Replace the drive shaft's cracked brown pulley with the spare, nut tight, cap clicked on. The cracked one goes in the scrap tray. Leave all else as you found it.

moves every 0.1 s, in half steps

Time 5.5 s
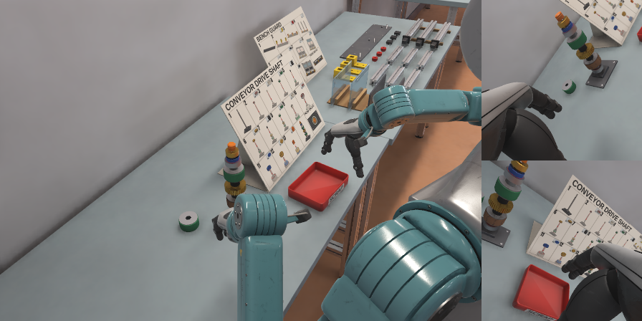C537 R553655452500600500446500584096t515488623i521606624m504606625e634623453 L489657386500600500554500416096t515512623i521394624m504394625e501657312

hold
B505498500
B516493500
B530487500
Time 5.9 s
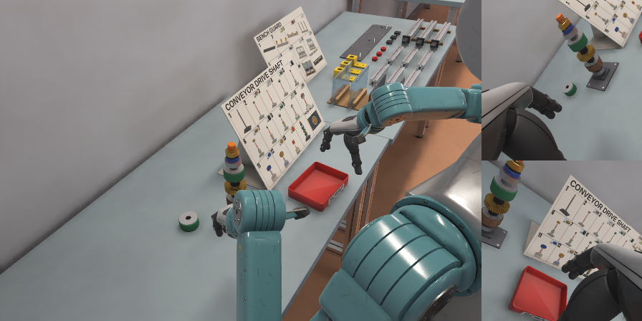C537 R552655456500600500446500584096t515488623i521606624m504606625e634623456 L489657390500600500554500416096t515512623i521394624m504394625e501657315

B541482500
B545480500
B541482500
B531486500
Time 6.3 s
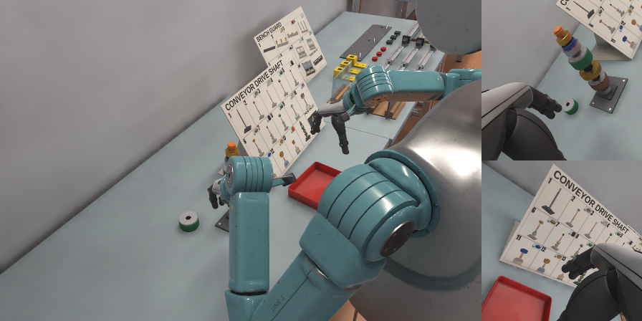C537 R549655477500600500446500584096t515488623i521606624m504606625e631623476 L485657412500600500554500416096t515512623i521394624m504394625e498657335

B516493500
hold
hold
hold
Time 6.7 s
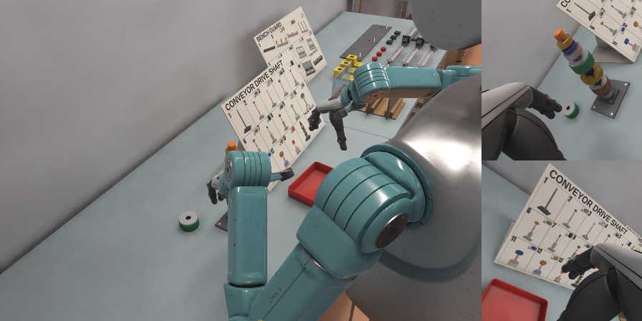C537 R548655479500600500446500584096t515488623i521606624m504606625e630623481 L485657413500600500554500416096t515512623i521394624m504394625e497657339

hold
hold
hold
hold
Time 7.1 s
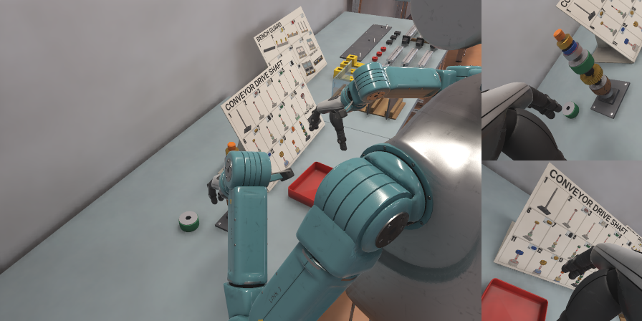C537 R548655479500600500446500584096t515488623i521606624m504606625e630623481 L485657414500600500554500416096t515512623i521394624m504394625e497657339

hold
Li501500500
Li502500500m501500500
Li502500500m502500500
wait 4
R503500501 L501498502i500502501
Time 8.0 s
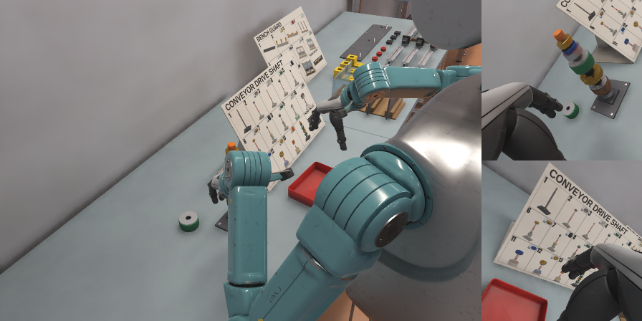C537 R548655479500600500446500584096t515488623i521606624m504606625e630623481 L485657414500600500554500416096t515512623i523394624m506394625e497657339

R518500505 L503490512500502500500t500495501i500509501m500506500
R536500512 L507476526500504500500t500489501i500514501m500512500
R562500522 L518452543500508500500t500488501i501512500m500512500e463480571
R583500530 L526434555500512500500t500487500i501510500m500512500e435456584
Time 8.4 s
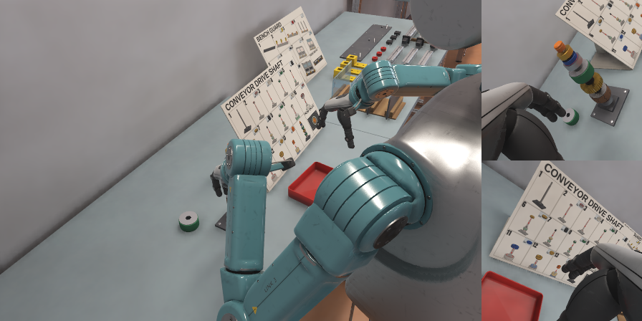C537 R556655481500600500446500584096t515488623i521606624m504606625e638622481 L487652419500600500551500414081t515502624i523408626m506405625e493655348

R594500532 L527424561500516500500t500488500i500511500m500512500e426438588
R595500534 L523428566500518500500t500488500i500511500m500512500e430428583
R595500534 L514438577500522500500t500488500i500511500m500512500e439422572
R595502534 L502454589502522499500t500489500i500511500m500512500e447422558
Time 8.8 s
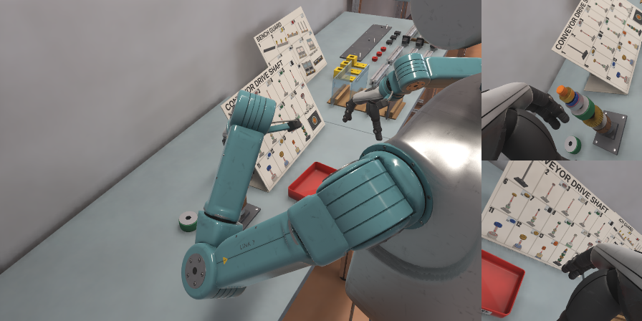C537 R576655488500600500446500584096t515488623i521606624m504606625e662616478 L492637433499600499539500408052t515487624i524422626m506419625e479640365

R595502534 L492476595502518499500t500490500i500506500m500505500e461430546
R594500532 L487492594502514499500t500498500i500504500m500505500e483454544
R594498532 L489500576502510499500t500497500m500504500
R592500532 L497504552502506499500t500496499i500504499m500503499
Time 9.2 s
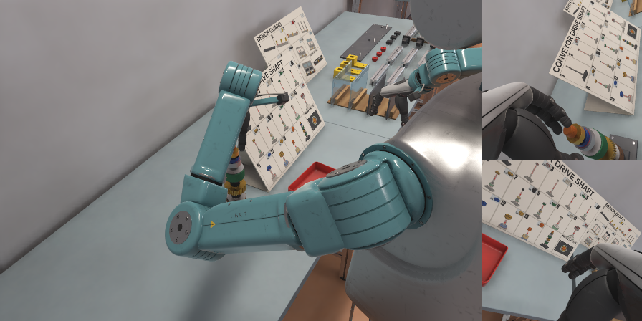C537 R596655495500600500446500584096t515488623i521606624m504606625e683604469 L490634452500600499529499404037t515480625i524429626m506428625e474629376

R573500525 L500504526t501480495i499510497m500509497
R549500516 Lt500497500i500502500m500502500
R524500508 Lt500504501i500496501m500498501
R509500504
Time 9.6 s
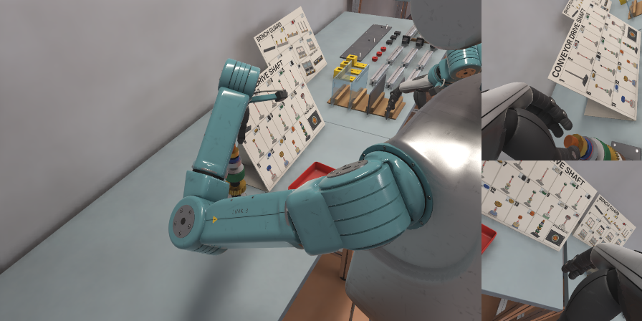C537 R607655499500600500446500584096t515488623i521606624m504606625e691596462 L490634455500600500528500404026t515473624i524432625m506431625e475629377

hold
hold
hold
L489510509
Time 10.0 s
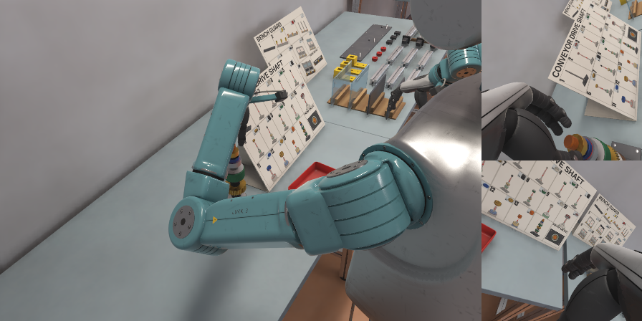C537 R607655499500600500446500584096t515488623i521606624m504606625e691595462 L490635455500600500528500404032t515477624i524429625m506429625e475629377

L477522517
L476530518
L481532515t500497500i500503500m500502500
L489532509t500495500i500505500m500504500
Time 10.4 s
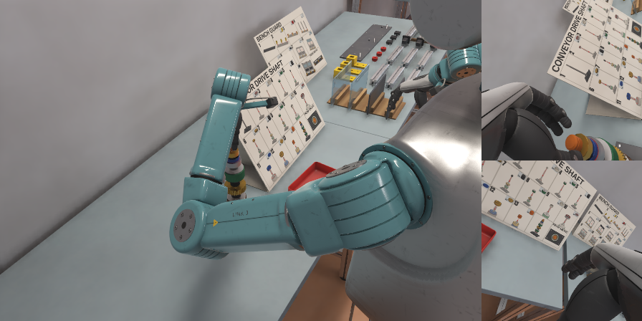C537 R607655499500600500446500584096t515488623i521606624m504606625e691596462 L485641459500600499528499404030t515475624i524431625m506430625e475630376

L497528502i500505500m500505500
L500516500t500496500i500505500m500505500
L500506500t500497500i500505500m500505500
Lt500497500i500505500m500505500
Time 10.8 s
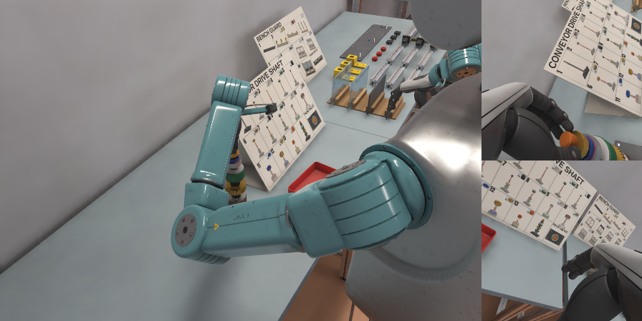C537 R607655499500600500446500584096t515488623i521606624m504606625e691596462 L485644459500600500528500404019t516471624i524437626m506437625e476632375

Lt500497500i500505500m500505500
Lt500502500i500505500m500505500
Li500505500m501505500
Lt500495499i500502499m500501499
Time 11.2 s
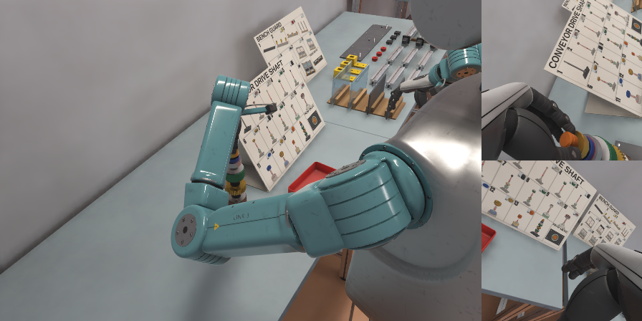C537 R607655499500600500446500584096t515488623i521606624m504606625e691596462 L485644459500600500528500404015t515472624i524442626m507442626e476632375

Lt501487497i499505498m500503498
Lt501481494i498508496m499506496
Lt502480494i498510496m500508496
L500498500i498511496m500509496
L500492500t501487497i498508498m500506498
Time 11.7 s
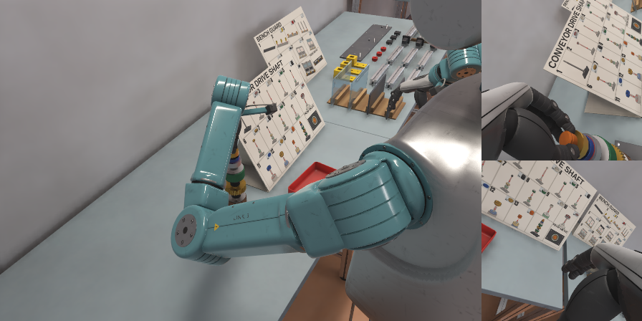C537 R607655499500600500446500584096t515488623i521606624m504606625e691596462 L485644459500600500528500404011t515468624i524442625m507442624e476632375

L501488502t501487496
L501482502t501486496i498509497
L500474500t502483494i498510496m499508496
L500476500t501486496i499508497m499506497
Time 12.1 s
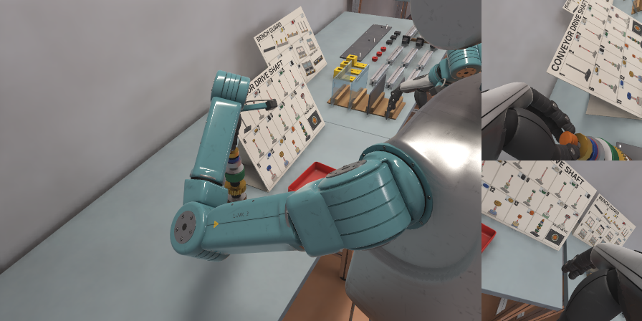C537 R607655499500600500446500584096t515488623i521606624m504606625e691596462 L485641459500600500528500404012t515468624i524442626m506442625e475631376

L500482500
hold
hold
hold
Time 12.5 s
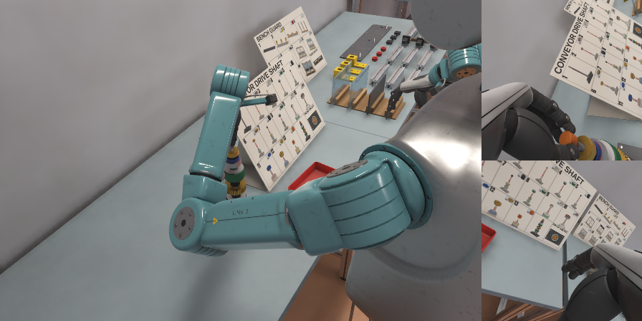C537 R607655499500600500446500584096t515488623i521606624m504606625e691596462 L485638459500600500528500404011t515468624i525442626m506442625e475630377

L492498484
L482498464t502488496i498507497m500504498
L470498434
L459502414t502489497
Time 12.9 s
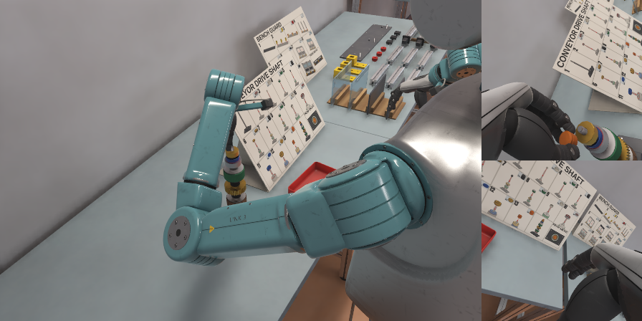C537 R607655499500600500446500584096t515488623i521606624m504606625e691596462 L483638454500600500528500404011t515468624i524442625m506442625e472630370

L458520408
L459542414t501487496m500505498
L465562423501500497500t501485495i498508497
L470576434t501490497i498506498m500503499
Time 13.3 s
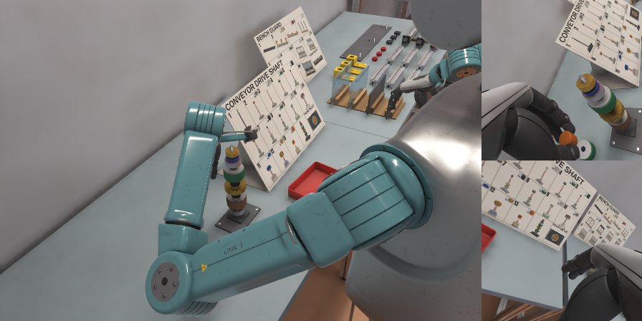C537 R607655499500600500446500584096t515488623i521606624m504606625e691595462 L473646433501600501528500404011t515468624i524442625m506442625e470632347

L473588443
L476594451
L480598458i499507498
L483600463
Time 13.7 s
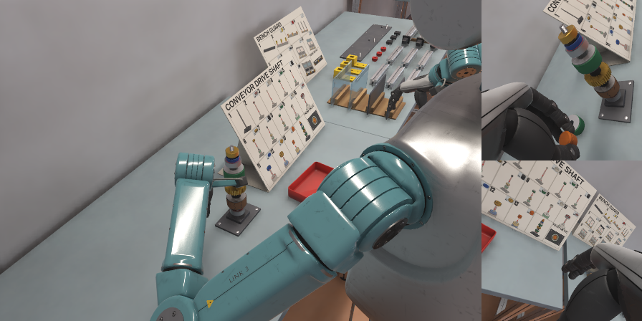C537 R607655499500600500446500584096t515488623i521606624m504606625e691595462 L468665423501600501528500404012t515468624i523441625m506441625e474634328

L487602468
L488604474
L492606479
L494604483t501489497m500504498
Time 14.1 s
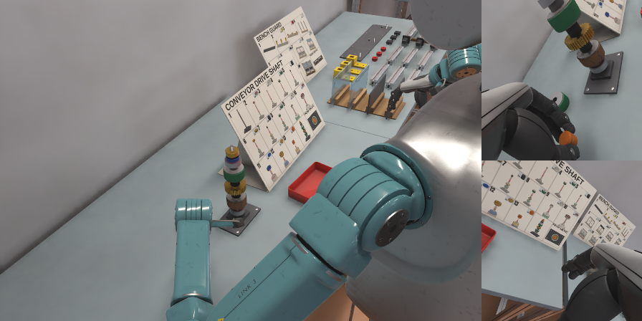C537 R607655499500600500446500584096t515488623i521606624m504606625e691596462 L466684417501600501528500404012t515468624i524441626m506441625e480638321

L497588488500500500500t501488496i499508497m500505498
L498570494t501490497i499506498m500504498
L499550498t500497499i499502499m500501499
L499532498t500501500i499499500m500499500
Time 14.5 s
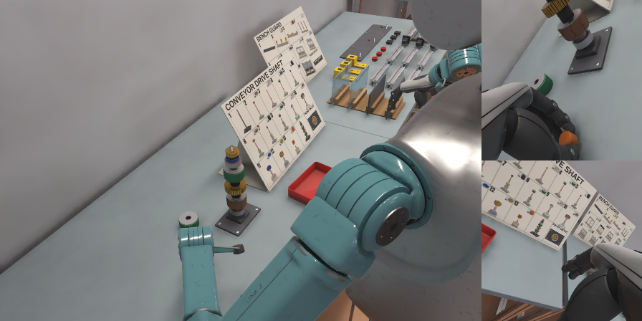C537 R607655499500600500446500584096t515488623i521606624m504606625e691596462 L465703415502600501528500404012t515469624i524441625m506441625e484642322

L502516499t500501500i500498500m500499500
Lt500502500i500498500m500498500
L500502500t500502500i500497500m500497500
Lt501506500i500492500m500493500
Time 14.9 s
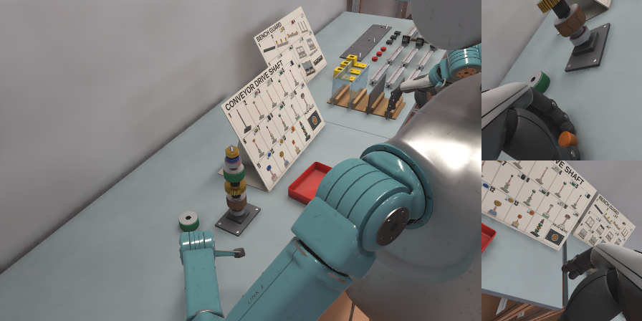C537 R607655499500600500446500584096t515488623i521606624m504606625e691596462 L465705415501600501528500404016t515470624i524440625m506439625e485643322

Lt501509500i500489500m500492500
Lt501509500i500489500
Lt500507500i500492500
L500490500t500509501i500491500m501495501
